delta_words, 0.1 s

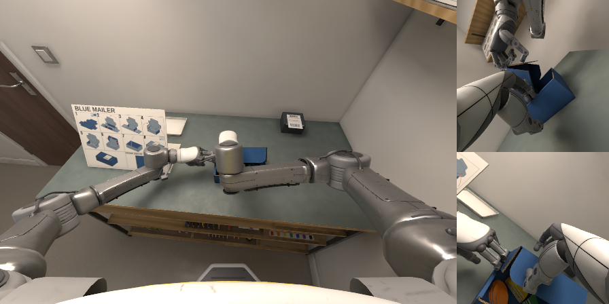R -13 528 447, 0 96 29, 0 -29 96, 27, tips 15 21 122, 17 81 123, 7 47 80, -11 44 71. L -95 639 464, 57 77 28, -80 60 0, 52, tips 13 -17 134, 25 -85 136, 6 -84 135, -11 -43 71. Base. Head 0 50. Camera 701, 0 77 64, 100 0 0

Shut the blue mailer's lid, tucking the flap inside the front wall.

R down 32 near 5 tipaway 2 open 1t500499500i500500500m500501500r500500500 L down 10 tipleft 2 close 15t500500500i499523495m500495501r500500500 B500500500
